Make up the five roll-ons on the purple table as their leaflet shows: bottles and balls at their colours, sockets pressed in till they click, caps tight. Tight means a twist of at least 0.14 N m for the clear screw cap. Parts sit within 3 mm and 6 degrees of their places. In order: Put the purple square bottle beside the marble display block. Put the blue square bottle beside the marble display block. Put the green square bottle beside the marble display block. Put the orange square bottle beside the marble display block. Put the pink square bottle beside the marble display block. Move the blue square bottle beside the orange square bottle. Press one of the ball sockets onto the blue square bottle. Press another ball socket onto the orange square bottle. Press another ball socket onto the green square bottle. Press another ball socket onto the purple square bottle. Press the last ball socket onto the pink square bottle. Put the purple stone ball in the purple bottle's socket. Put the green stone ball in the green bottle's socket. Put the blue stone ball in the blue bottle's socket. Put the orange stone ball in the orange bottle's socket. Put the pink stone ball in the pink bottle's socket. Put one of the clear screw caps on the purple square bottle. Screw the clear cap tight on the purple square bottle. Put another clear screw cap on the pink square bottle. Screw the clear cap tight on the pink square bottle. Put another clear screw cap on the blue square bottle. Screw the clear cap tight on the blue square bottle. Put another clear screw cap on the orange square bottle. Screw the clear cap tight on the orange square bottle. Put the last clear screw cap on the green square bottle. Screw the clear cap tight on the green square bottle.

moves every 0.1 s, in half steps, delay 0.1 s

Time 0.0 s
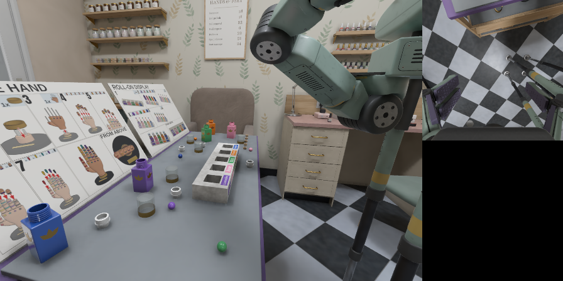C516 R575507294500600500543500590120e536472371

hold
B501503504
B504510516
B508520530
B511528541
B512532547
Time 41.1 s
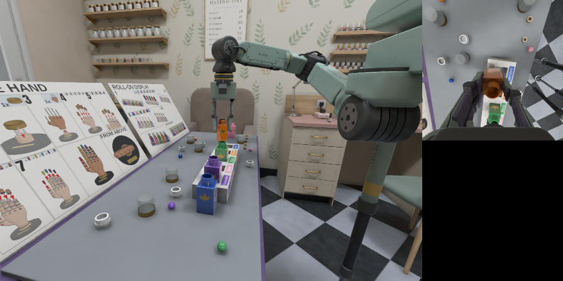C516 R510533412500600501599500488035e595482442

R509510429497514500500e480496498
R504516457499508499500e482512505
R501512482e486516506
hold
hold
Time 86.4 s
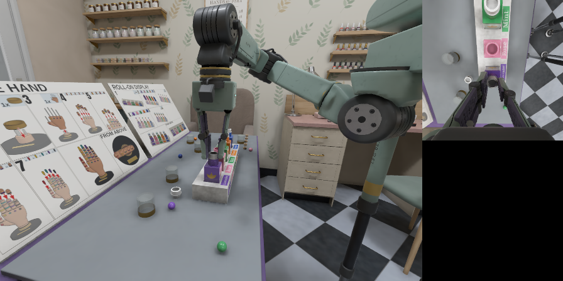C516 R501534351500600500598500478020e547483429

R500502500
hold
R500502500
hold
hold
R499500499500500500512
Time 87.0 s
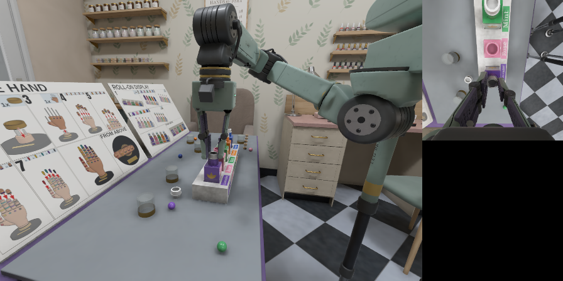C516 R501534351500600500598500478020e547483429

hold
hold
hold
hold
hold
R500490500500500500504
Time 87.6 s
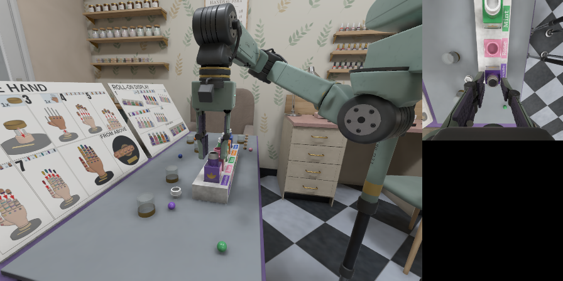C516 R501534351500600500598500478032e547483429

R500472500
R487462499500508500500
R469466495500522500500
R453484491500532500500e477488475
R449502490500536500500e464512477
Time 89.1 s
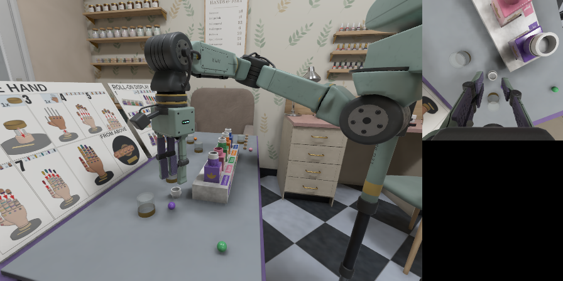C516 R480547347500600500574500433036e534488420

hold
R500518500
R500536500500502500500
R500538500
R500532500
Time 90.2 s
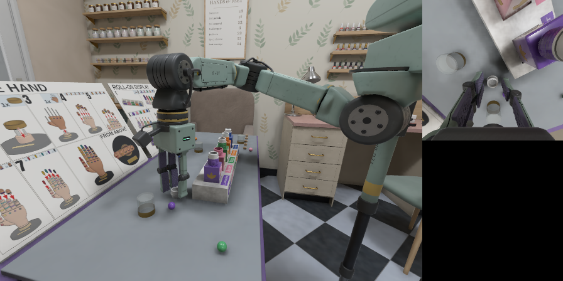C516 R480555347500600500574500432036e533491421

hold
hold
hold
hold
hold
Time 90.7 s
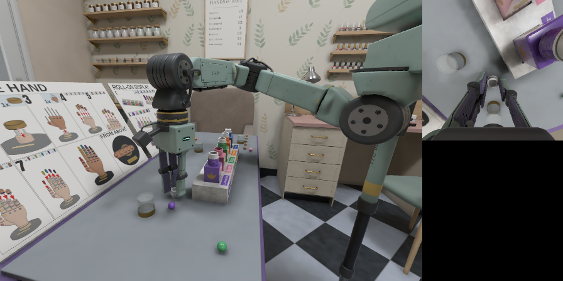C516 R480555347500600500574500432021e533491421

hold
hold
hold
hold
R500480500
R501456501
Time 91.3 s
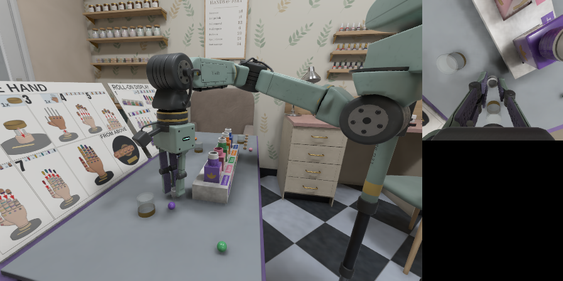C516 R480555347500600500574500432020e533491421

R509430505
R516414512
R529408525
R543420536
R558436546
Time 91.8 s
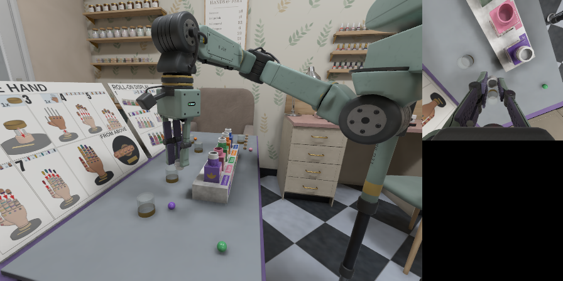C516 R483536350499600500574500432020e539483422

R569452555
R574474559
R571494559
R548516540
R523530519
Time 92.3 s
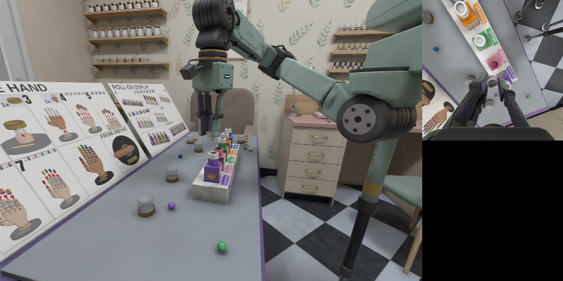C516 R502525365499600499574500432020e558480434

R507524507
hold
hold
hold
R501508499
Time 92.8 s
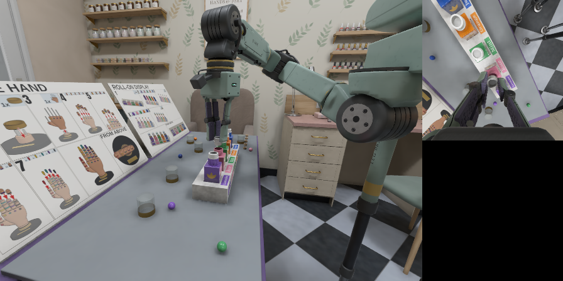C516 R505529367500600500574500432020e561482436

R501516499
R500518500
R500516500
R500516500
R500520500
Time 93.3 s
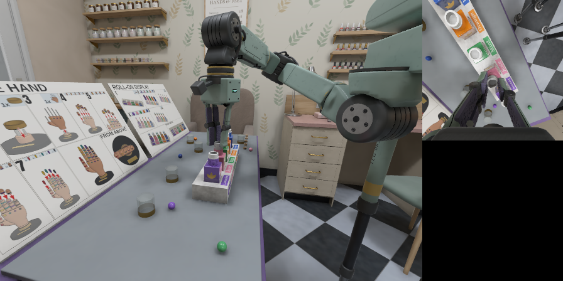C516 R505533367500600500574500432020e561484437

R500524500
R500524500
R500518500
R500516500
R500510500
R500502500
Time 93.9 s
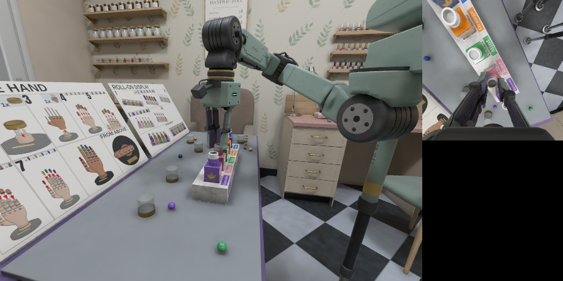C516 R505534367499600500574500432020e561485437

hold
R500500500
hold
hold
R500500500500500500512
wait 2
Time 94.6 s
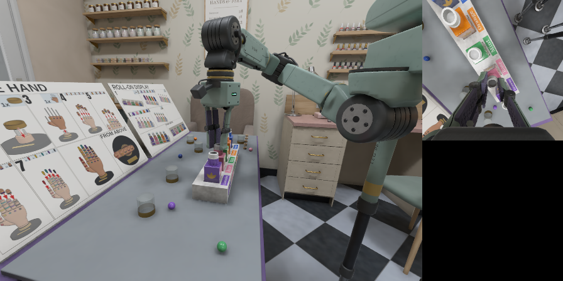C516 R505534367500600500574500432021e561485437

hold
R500490500
R499470499
R485462481500504500500
R460470452500512500500
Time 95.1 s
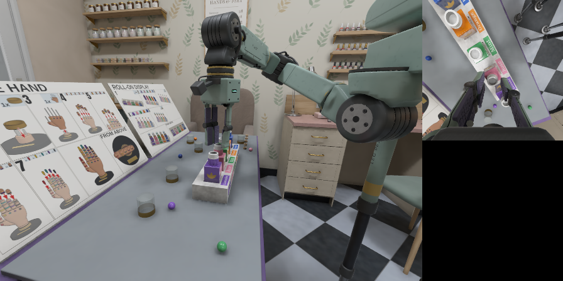C516 R504530366500600500573500432032e560482435

R443486429501516499500e421476444
R437504421500518500500e404512445
R438522422499518501497e409522445
R440538424500518500500e423510441
R446552432500518503500e436512445
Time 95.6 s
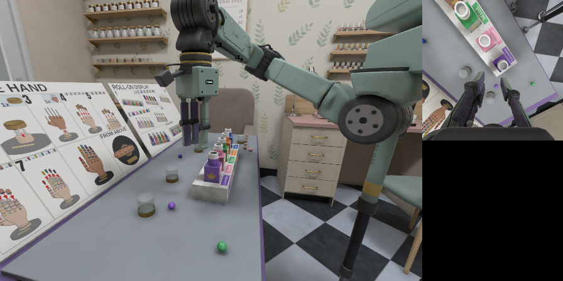C516 R490529349501600500563499422031e541481423

R453568442500514503500
R468568461499510501500
R484556479
R496536493
R499516499
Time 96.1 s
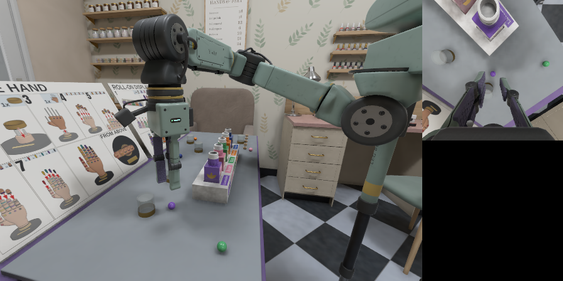C516 R480545336501600500554500416029e527486412

hold
hold
hold
hold
R500522500
R500544500
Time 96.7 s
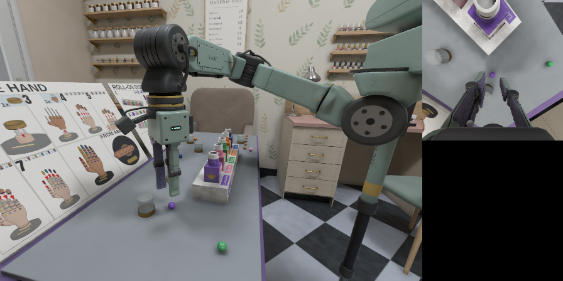C516 R480547336500600500554500416029e527487412

R500550500
R500540500
R500522500
hold
hold
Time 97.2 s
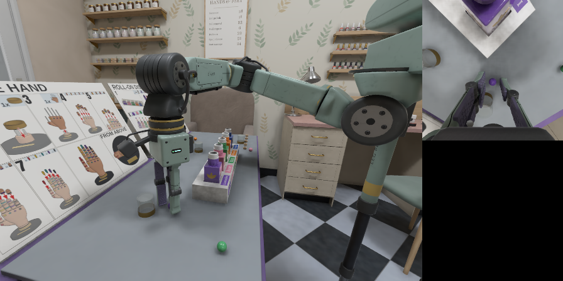C516 R480557336500600500554500416029e526492413

R500500500500500500471
hold
hold
hold
hold
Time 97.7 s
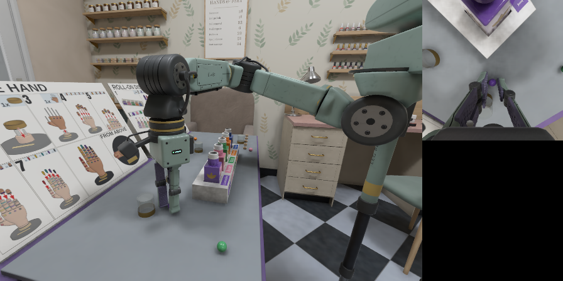C516 R480557336500600500554500416016e526492413

hold
hold
hold
R500482500
R501462501
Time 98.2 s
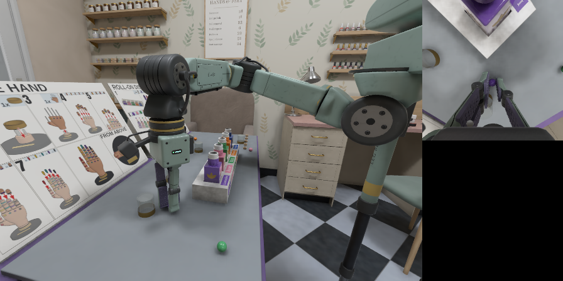C516 R480557336500600500554500416013e526492413

R506440505
R513424510
R525420518
R536422526
R549432535
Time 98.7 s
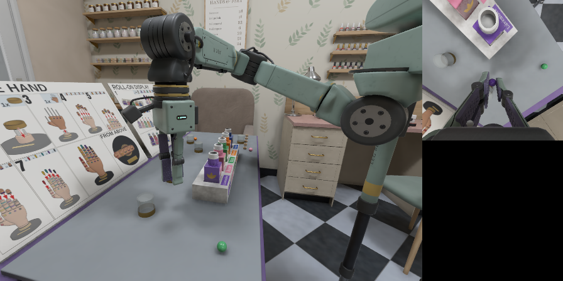C516 R483540338500600500554500416013e531484415

R558446541
R562460545
R561476544
R545496531
R525514518
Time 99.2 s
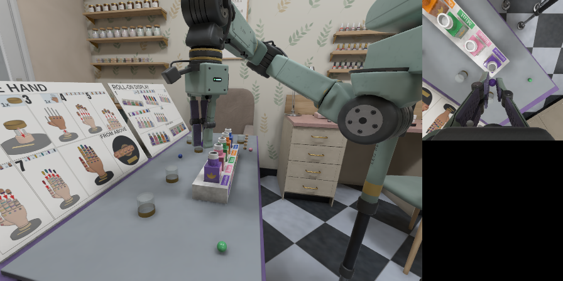C516 R499526350499600500554500416013e548478427

R509514505
R501506501
hold
hold
R500508500
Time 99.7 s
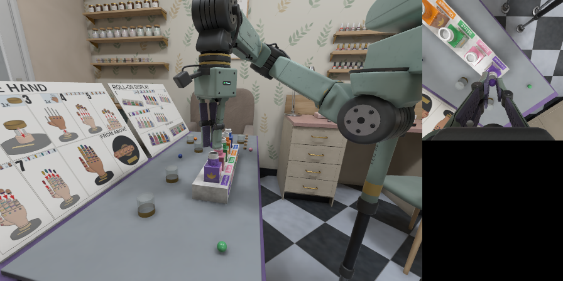C516 R501528351500600500554500416013e548479427

R501514501
R501516501
R500512500
R500508500
hold
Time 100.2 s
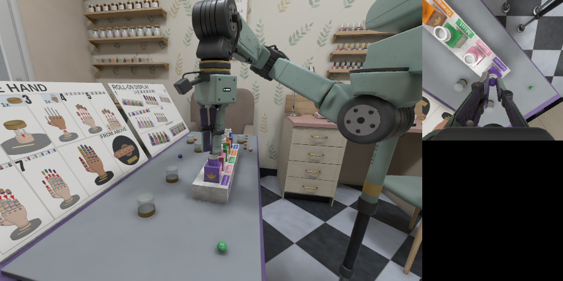C516 R501532351500600500554500416013e548480428

R500500500
hold
R500500500500500500511
hold
hold
hold
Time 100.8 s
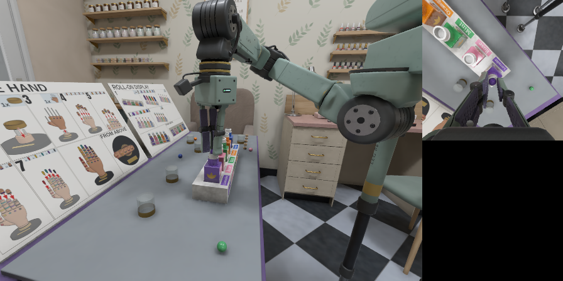C516 R501532351500600500554500416024e548481428

R500496500500500500506
R500480497
R500464492
R503470459e467500477
R506486426e437512459
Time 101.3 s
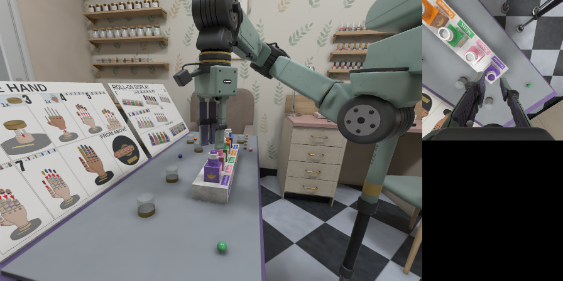C516 R501527350500600500554500416030e548479427

R509514409e433504445
R509534406e438500441
R509544409e429526441
R507552411e429536438
R508558416e445524439
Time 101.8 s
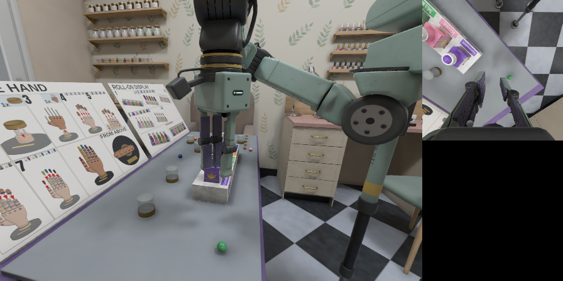C516 R504533325501600500554500416030e530482413

R508558425
R504550449
R502540472
R501522487
hold
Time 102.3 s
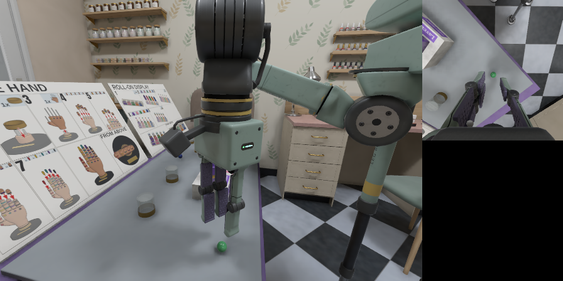C516 R505547310501600500554500416030e519487399

hold
hold
hold
R500522500
R500544500
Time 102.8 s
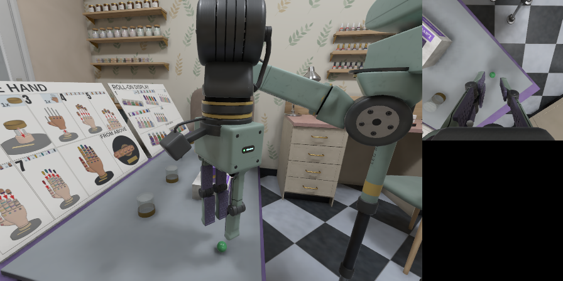C516 R505547310500600500554500416030e518487399

R500550500
R499540501
R500524500
hold
hold
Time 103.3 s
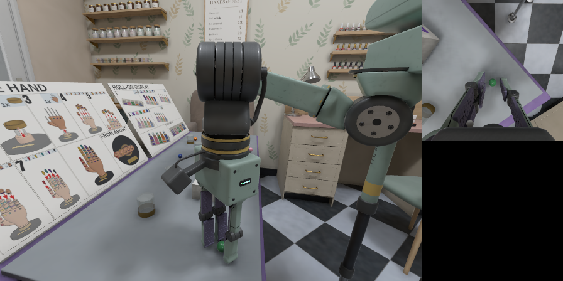C516 R505557310500600500554500416030e517491399

R500498500500500500470
hold
hold
hold
hold
hold
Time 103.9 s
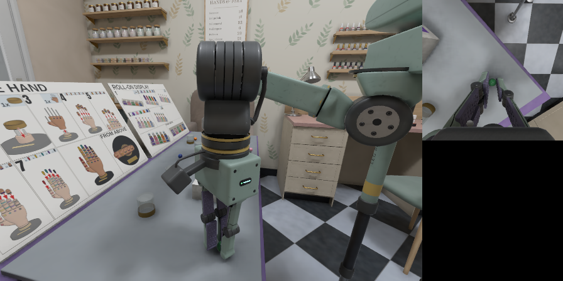C516 R505557310500600500554500416014e517491399

hold
hold
hold
hold
R500478500
R500454503
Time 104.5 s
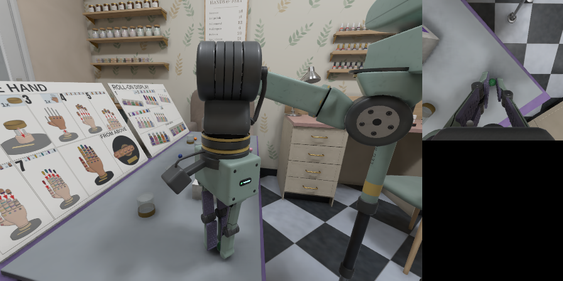C516 R505557310500600500554500416013e517491399

R501430520
R501416537
R502418559
R504430578e547488561
R504444592e554500571
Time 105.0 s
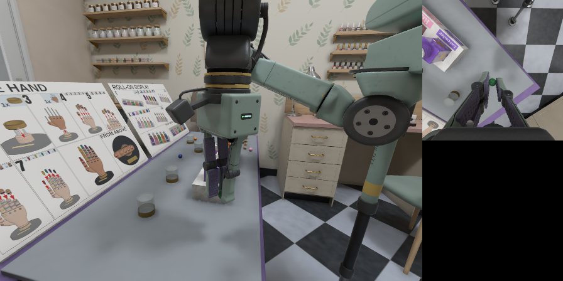C516 R505537320500600500554500416013e524484406

R503454596e559504569
R504460600e563508568
R506468602e564512563
R504474603e565518562
R503478607e581502557
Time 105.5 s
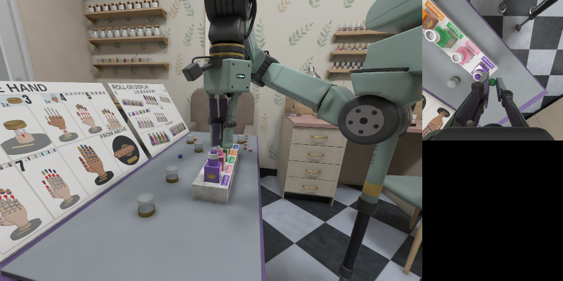C516 R506525347500600499554500416013e541486425

R503486607e589494551
R504490609e596488544
R504504606e593494538
R504516595
R503528561
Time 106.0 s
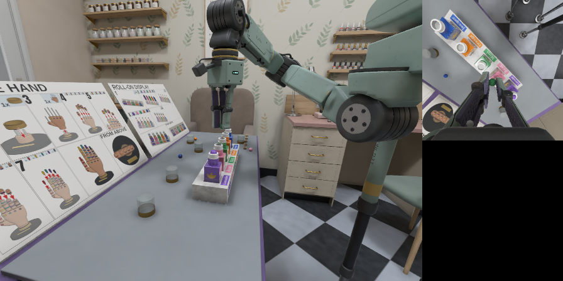C516 R508523376500600499554499416013e566486439

R501534528e529506511
R499524510e517494502
hold
hold
hold
R500508497
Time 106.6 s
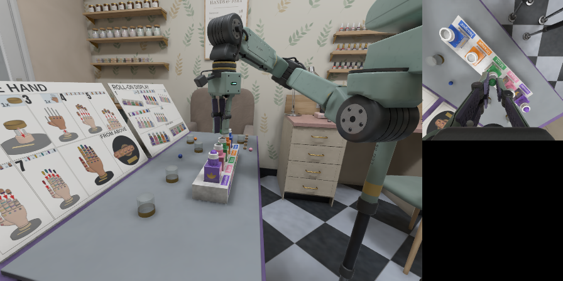C516 R508528383500600500554500416013e573488442

R500516497
R500518500
R500514500
hold
hold
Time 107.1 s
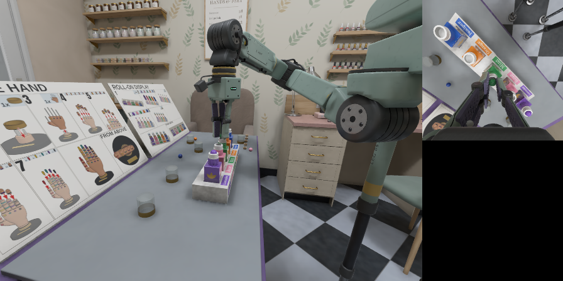C516 R508532382500600500554500416013e573490442

hold
R500500500500500500511
hold
hold
hold
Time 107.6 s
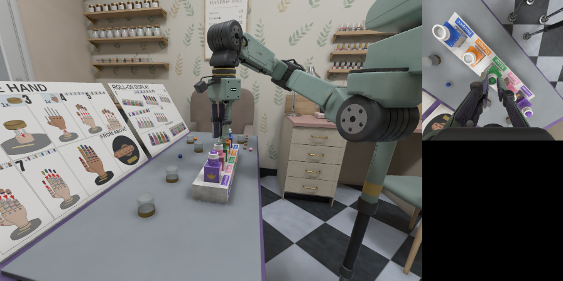C516 R508532382500600500554500416020e572490442

hold
hold
R499488501500500500505
R499468501
R481464515
R449480537
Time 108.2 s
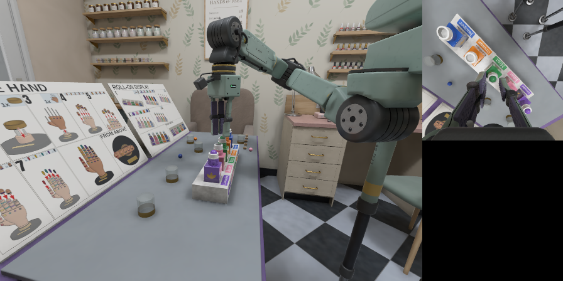C516 R508528382500600500554500416028e572488442

R426504552
R420524556
R421540557
R424548554
R426554552
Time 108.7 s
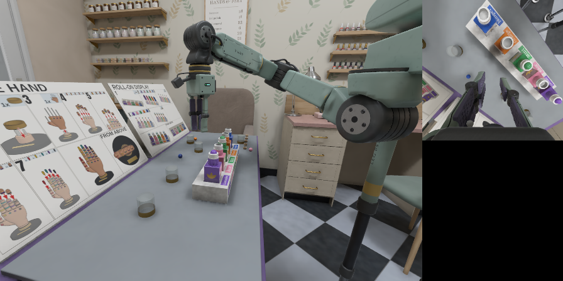C516 R489531396501600499554499416029e564491440

R429560549
R442558541
R464550526
R482532513
R492514503
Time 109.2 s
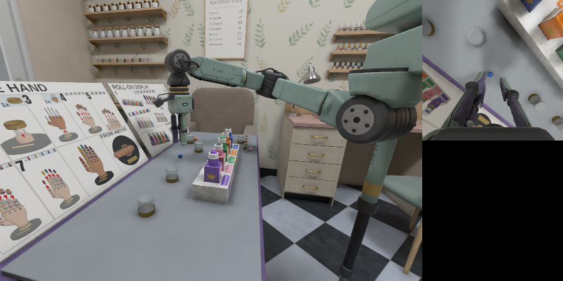C516 R473545407501600499554499416029e556499439

hold
hold
hold
R503522500
R503544500
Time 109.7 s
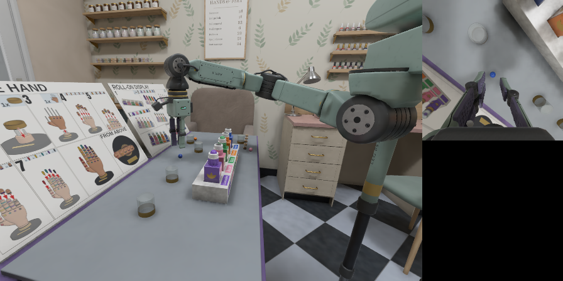C516 R472547408501600500554500416029e556500439

R500548500
R500540500
R501522499
R500506500
hold
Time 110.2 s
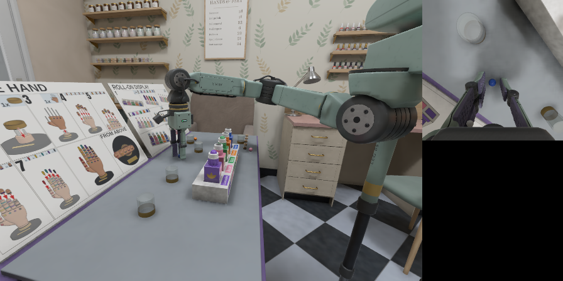C516 R473557408500600500554500416029e556505440

R500500500500500500470
hold
hold
hold
hold
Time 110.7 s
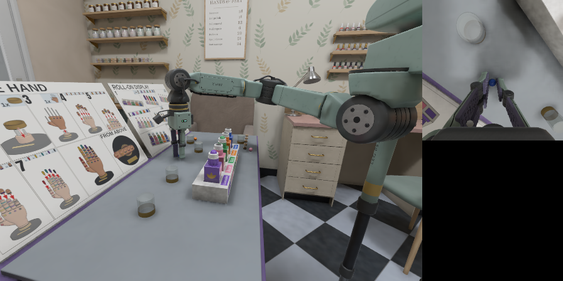C516 R473557408500600500554500416014e556505440

hold
hold
hold
R501478501
R507452501
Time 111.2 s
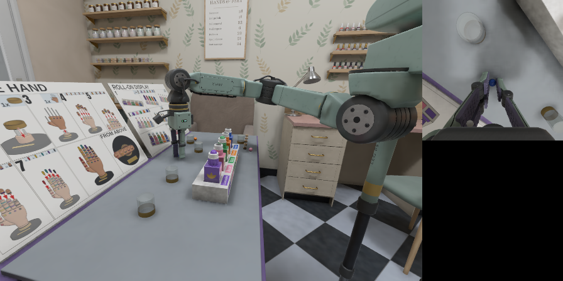C516 R473557408501600500554500416013e556505440

R528430505
R551422507
R572424511e567440511
R587434513e585440512
R595444513
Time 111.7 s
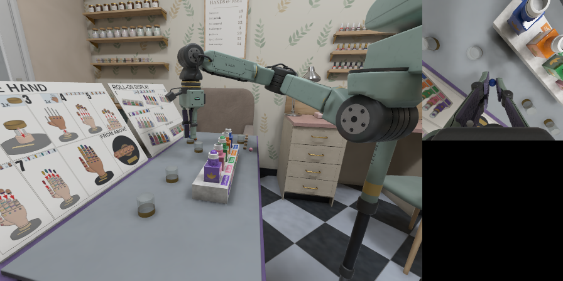C516 R488536410499600501554501416013e571491442

R599452514
R602460514
R597470514
R570492511
R541510506
